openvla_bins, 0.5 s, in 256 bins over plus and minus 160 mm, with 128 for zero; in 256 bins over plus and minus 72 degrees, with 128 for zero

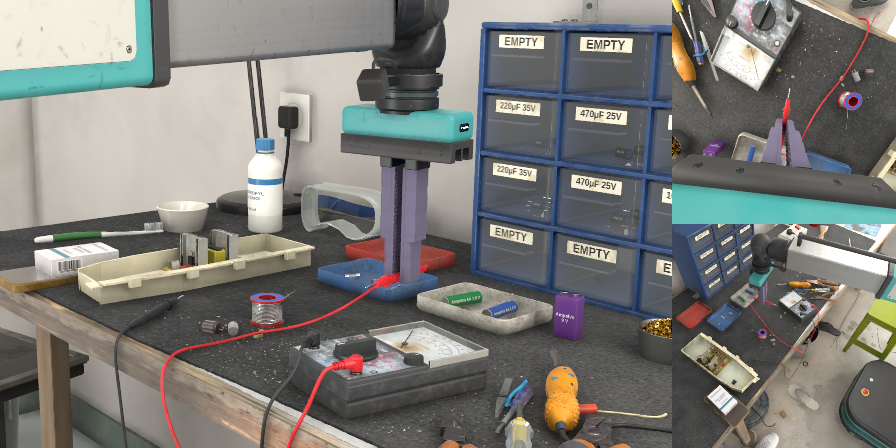R 69 47 1021, -1 98 21, -82 -13 56, 8. Camera 324, 1 -98 -21

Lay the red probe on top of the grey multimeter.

129 99 109 129 80 118 1
